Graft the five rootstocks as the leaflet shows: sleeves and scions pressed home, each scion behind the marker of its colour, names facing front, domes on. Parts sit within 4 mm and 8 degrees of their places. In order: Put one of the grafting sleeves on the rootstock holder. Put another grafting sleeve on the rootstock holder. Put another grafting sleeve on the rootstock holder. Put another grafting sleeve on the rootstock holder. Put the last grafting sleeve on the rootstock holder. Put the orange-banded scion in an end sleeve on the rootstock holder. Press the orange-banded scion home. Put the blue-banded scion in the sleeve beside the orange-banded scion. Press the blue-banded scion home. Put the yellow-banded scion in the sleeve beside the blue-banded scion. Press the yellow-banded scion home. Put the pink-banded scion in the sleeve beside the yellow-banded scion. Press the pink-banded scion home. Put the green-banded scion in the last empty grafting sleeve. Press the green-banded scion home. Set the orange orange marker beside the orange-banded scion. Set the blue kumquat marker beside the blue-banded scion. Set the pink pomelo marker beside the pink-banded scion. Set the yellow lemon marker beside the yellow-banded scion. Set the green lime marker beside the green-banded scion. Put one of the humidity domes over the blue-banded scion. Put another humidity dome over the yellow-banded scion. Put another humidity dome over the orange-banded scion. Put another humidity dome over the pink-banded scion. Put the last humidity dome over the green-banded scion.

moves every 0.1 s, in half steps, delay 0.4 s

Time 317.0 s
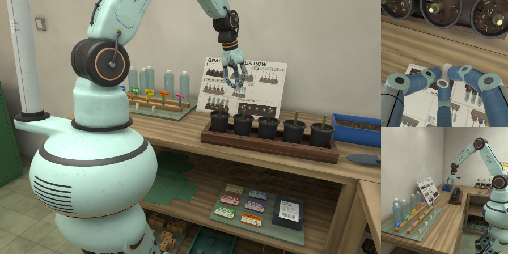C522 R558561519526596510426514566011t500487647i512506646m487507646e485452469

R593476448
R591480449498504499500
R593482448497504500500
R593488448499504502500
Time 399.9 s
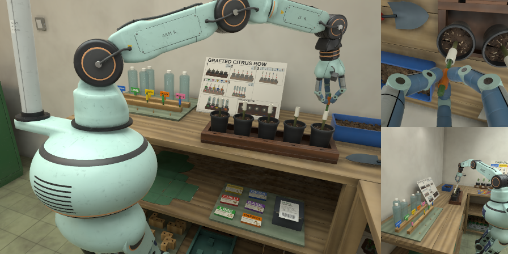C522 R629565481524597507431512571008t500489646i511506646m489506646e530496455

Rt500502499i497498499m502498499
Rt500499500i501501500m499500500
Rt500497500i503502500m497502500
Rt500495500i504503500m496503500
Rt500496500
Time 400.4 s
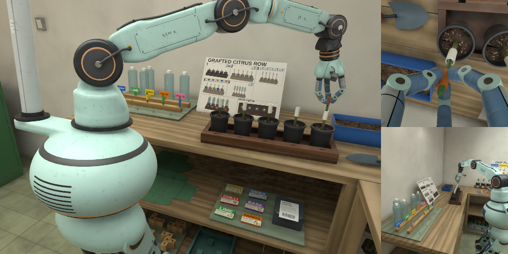C522 R629565481524597507431512571008t500489646i511506646m489506646e530496455

Rt500497500i502501500
Rt500498500
R500498500
R500488500i501500501
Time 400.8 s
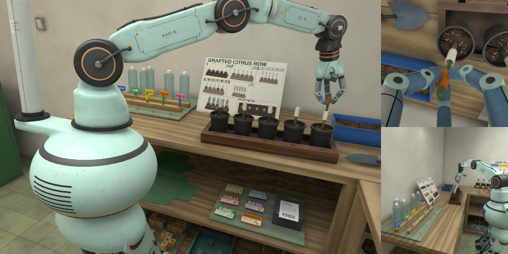C522 R629565481524597507431512571016t500485646i514508646m486508646e530496455

R498476499
R500466497
R500460497501502498500i499500500m501500500
R498466496t500504499i494497498m505497498
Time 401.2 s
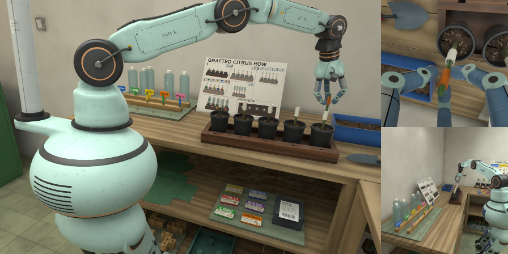C522 R629565481524597507431512571019t500482646i515509646m484509647e530496455

R497476495t500501500i499500500m501500500
R498488499t500504499i494497498m505497498
R500496500t500500501i501501501m499501501
hold
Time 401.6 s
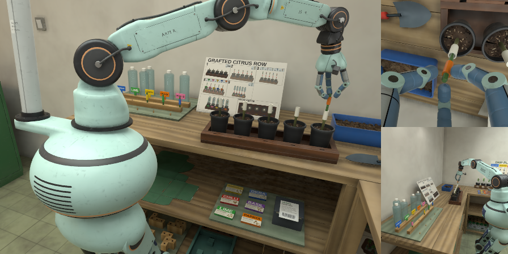C522 R629557481525597507432512572020t500482646i516509647m485509647e529493455

Rt500503501i497498501m502499501
Rt500505500
Rt500506500m504498500
Rt500506500i495497500m504497500
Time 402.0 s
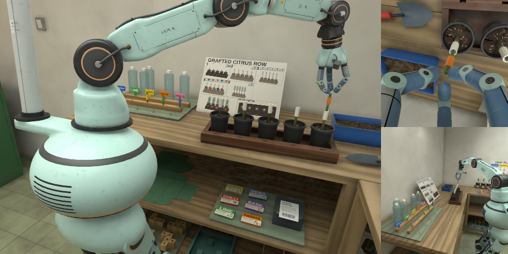C522 R629555480525597507432512572015t500484647i513508647m487508646e529492455

Rt500505500i495497500m504497500
Rt500505500i495497500m504497500
Rt500504500m505497500
R500504500t500504498i495497497m504498498
R500510500t500506497i492495496m506497497
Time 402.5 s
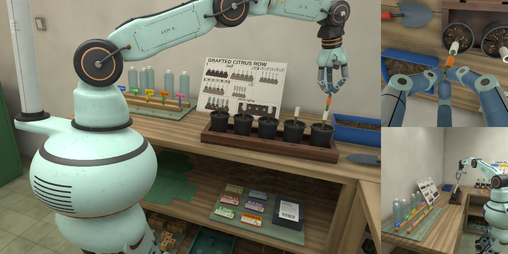C522 R629555480525597507432512572003t500491647i508505647m491505647e529492455

R500516500i493496496
R500516500t500506497i493495496m506497497
R500518500t500507497i491495495m508496496
R500520500t500508496m509496495
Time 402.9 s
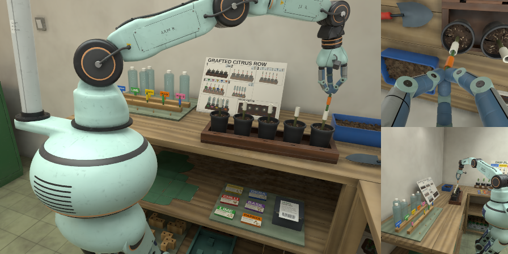C522 R629556480525597507432512572000t500493648i506504648m493504648e529493455

R500522500i491495495
hold
R503522500
hold
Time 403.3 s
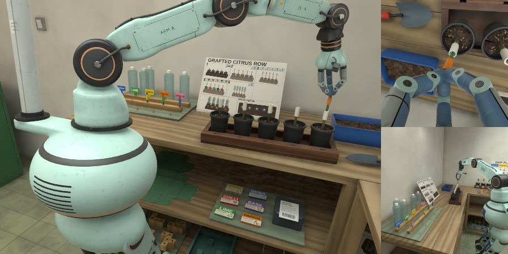C522 R628557480525596508432512572000t500493647i505503647m493503647e529492455

hold
R500506500
R500490500
R497468503499498502500
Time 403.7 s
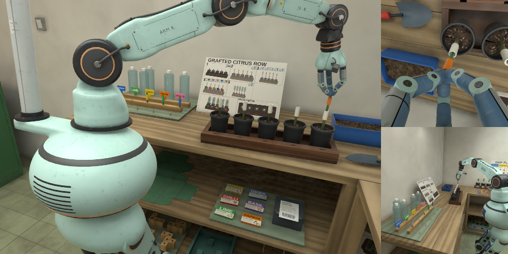C522 R629557480526596508432512572000t500494647i504502647m493503646e529492455

R488450508t500506497i495496496m507496497
R470444519500498500500t500502499i499498498m502499499
R451446532500496500500t500495499i505502499m495503499
R432454545500494500500t500485499i514507499m487508499
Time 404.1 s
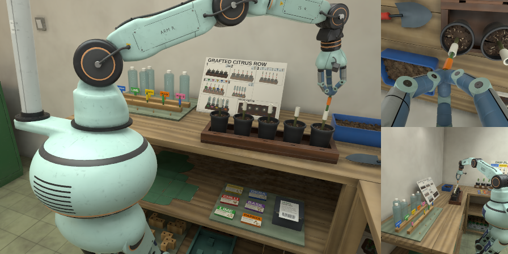C522 R628556480525597507432512572000t500494647i504503647m493504647e529492455

R420466553500494500500m489506499
R413478557500494500500
R412490556500494500500t500496500
R412502556500492500500m499501501
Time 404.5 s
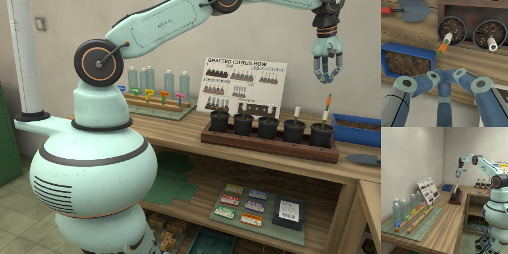C522 R621544485525597508430512570002t500491647i507505647m491505646e520477457

R412510559499492502500
R412516559499492502500
R413520557502490501500
R413524555502490501500
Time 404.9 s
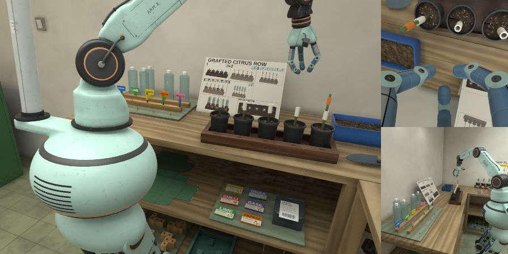C522 R602540497526596509427513567027t500478646i519511646m481510646e505461461

R413526555500492500500
R413526555500490500500
R413524555502490501500
R413524555502490501500
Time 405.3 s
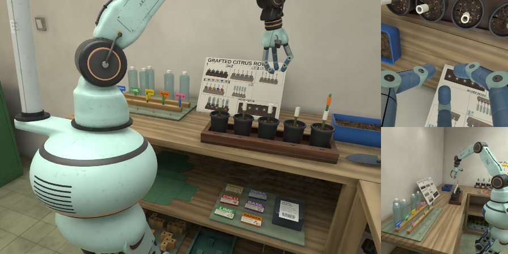C522 R582544510525596511422513562028t500478646i519511647m481511647e493454465

R412522556500490500500
R412522556500490500500
R410520555500490500500
R412518553500490500500
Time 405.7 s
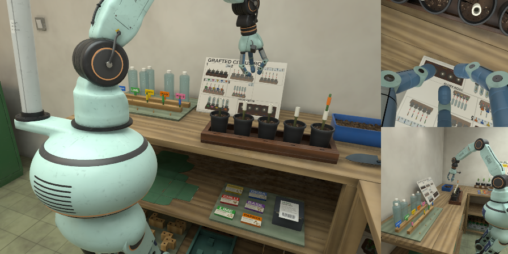C522 R563550522525596513418513556028t500478646i519511647m481511647e484450468

R412520553503490500500
R412522556503492500500
R413524557500492500500
R413528557500490500500
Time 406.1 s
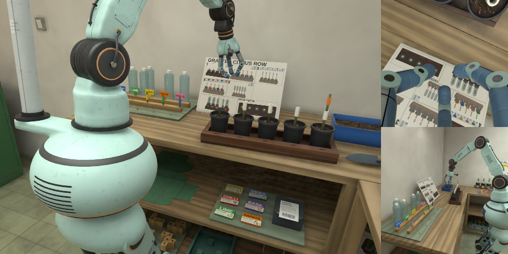C522 R543554533524596514414514550028t500478646i519511647m481511647e476448471

R415532556502490501500
R418536556502492501500
R419542557500492500500
R422548557501492498500
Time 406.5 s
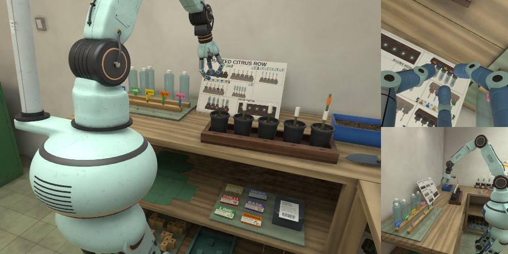C522 R524559545524596516411515544028t500478646i519511647m481511647e470449476

R426550555503494500500
R433554553502494501500
R443556548500494500500
R456556542
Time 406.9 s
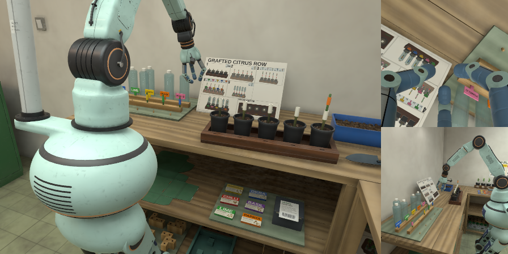C522 R506567558524595518409515538028t500478646i519511647m481511647e466453485

R471550530503496500500
R486538519
R495528512
R499516504
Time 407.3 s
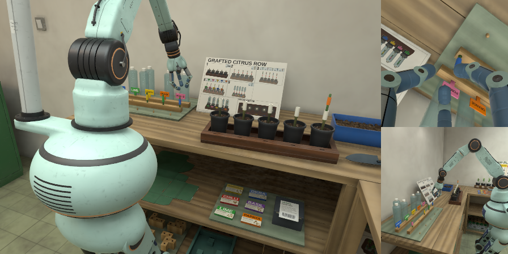C522 R492579569524595519408516535028t500478646i519511647m481511647e462462496

hold
hold
hold
hold
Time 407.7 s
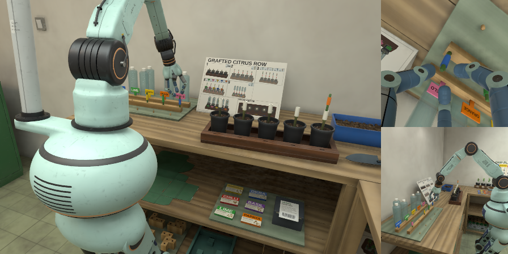C522 R489587573523595520407516534028t500478646i519511647m481511647e462466500

R506508505t500502499i498499499m503498499
R509518511t500505498i493496497m507496497
R511530512t500501500i498499500m502499499
R511536509t500503499i496497498m505497498
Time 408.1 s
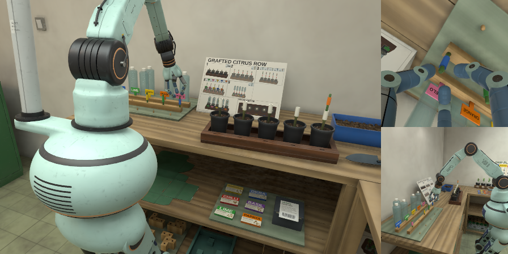C522 R489587572523595521407515534028t500478646i519511647m481511647e462466500

R508532507t500497501i503502501m498501501
R503528503t500501500i498499500m502499500
R502522501t500504499i495497498m505497498
R502514501t500508497i491495496m509495496
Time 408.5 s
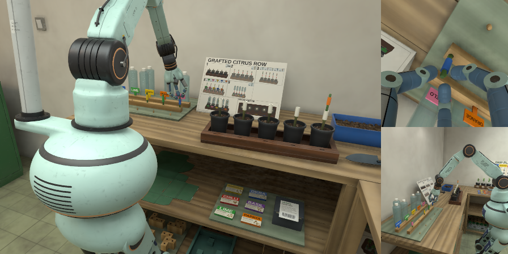C522 R491593575523595521407515534020t500481646i516509645m485509645e464471504

R500506500t500499501i503501501m496502501
Rt500496502i506503503m493504503
Rt500494503i507504504m491505504
Rt500503501i499500502m501499502
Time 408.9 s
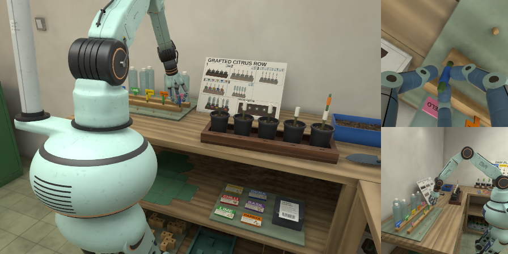C522 R492598575523595521407515534012t500484645i512507644m489506644e464474506

hold
Rt500506500i495497500m505497500
Rt500506499i495497499m506497499
Rt500506500i495497500m506497500
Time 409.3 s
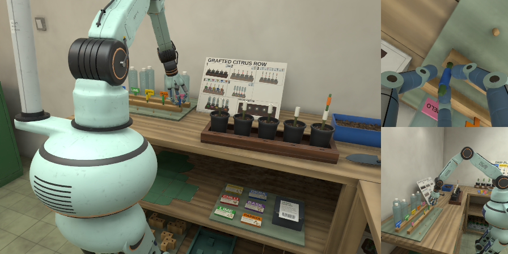C522 R492598575523595521407515534024t500480647i517510647m483510647e464474506

Rt500505500i495497500
Rt500502499i496498498m503498498
Rt500505497i492496495m508495495
Rt500508495i489493492m512493492
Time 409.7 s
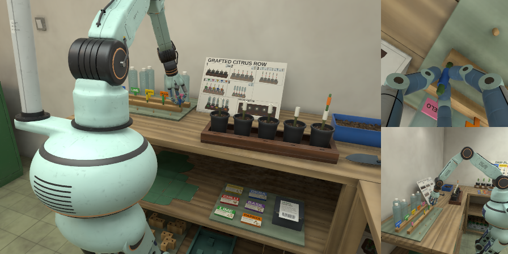C522 R492598575523595521407515534011t500488647i512507647m488507647e464474506

Rt500508495
hold
R500496500i489494494
R500490500
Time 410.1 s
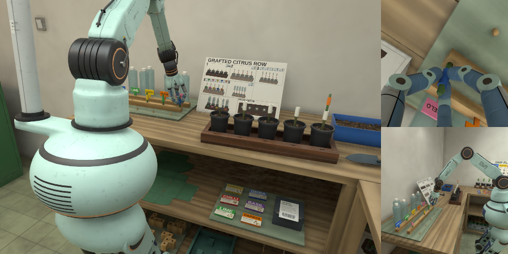C522 R492598575523595521407515534008t500488647i511506647m489506647e464474506

R500482500
R500478500
R502472501
R502470501
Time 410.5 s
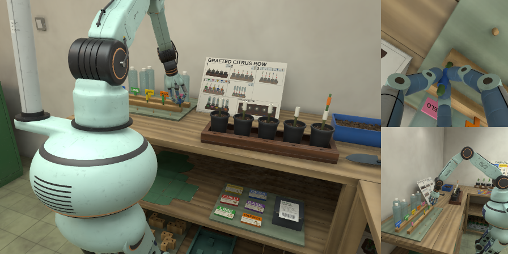C522 R492597575523595521407515534008t500488646i511506646m490506647e464473505

R500472500
R498478499
hold
hold
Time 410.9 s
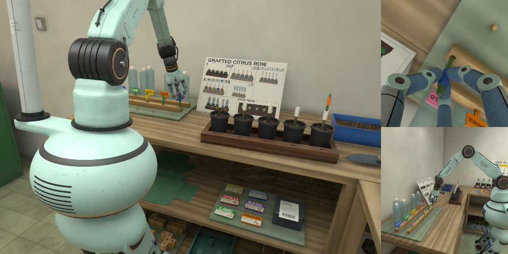C522 R492591575523595521407515534008t500488646i511506646m490506647e464470503

R502500501
hold
R500498500
R501486498
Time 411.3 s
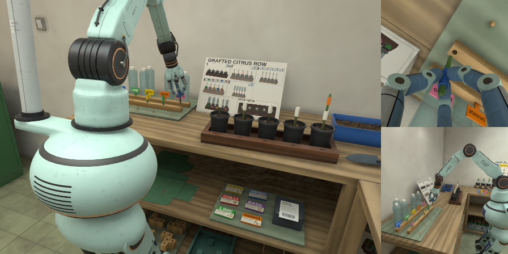C522 R492589575523595521407515534008t500488646i511506646m490506647e463468502

R508470494
R520454483499502502500
R535446472499504502500
R552440461499504502500
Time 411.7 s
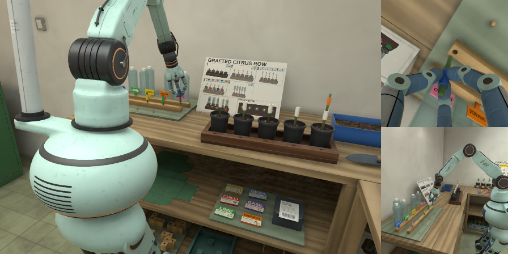C522 R492587575523595521407515534008t500488646i511506646m490506647e463468501

R564440450499506502500
R572444444499506502500
R577448442499506502500
R578454440499508502500
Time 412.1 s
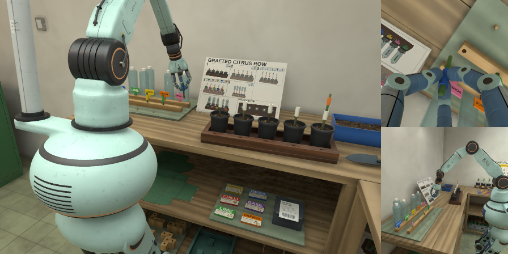C522 R499576570523595520408515535008t500488646i511506646m490506647e465460494

R578460440499508502500
R580466437499508502500
R580470437499508502500
R582472436499510502500
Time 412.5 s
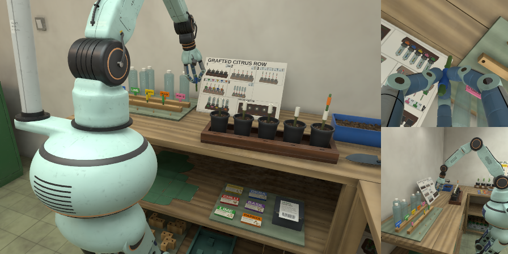C522 R515565557522596519409513540008t500489646i511506646m490506647e470453483

R585476436500510500500
R583478437500510500500
R582478436499510502500
R582478436499508502500
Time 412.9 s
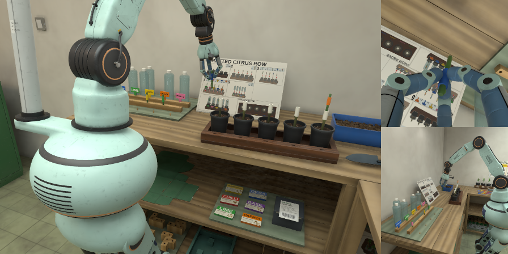C522 R533558544522596517412512546008t500489646i511506646m490506647e475450475

R582476436499508502500
R580474437497510500500
R582474436497510500500
R583476434499510502500
